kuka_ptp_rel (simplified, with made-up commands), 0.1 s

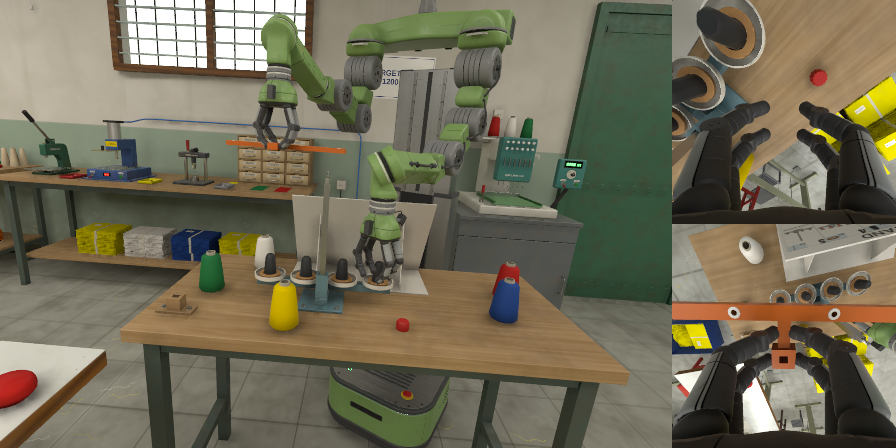R joints -5 18 80 18 114 155 10, 590 -152 413, 2 1 -100, -33 94 0, 8, tips 18 -11 146, 18 12 146, -18 18 146, -18 -20 146. L joints -6 11 32 51 142 115 43, 562 143 130, 0 0 -100, 26 97 0, 32, tips 19 24 147, 18 -24 147, -18 -24 147, -18 24 147. Torso joints 835. Base. Camera 1292 477 452, -82 -51 -25, -54 84 6

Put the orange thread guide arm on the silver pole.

R: PTP_REL {A1 -2.21, A2 -2.87, A3 1.53, A4 1.30, A5 -0.35, A6 0.13, A7 0.26}
R: GRIP(0.0)
L: PTP_REL {A1 1.39, A2 0.55, A3 -2.62, A4 0.07, A5 1.40, A6 -2.75, A7 7.69}
L: GRIP(32.4)
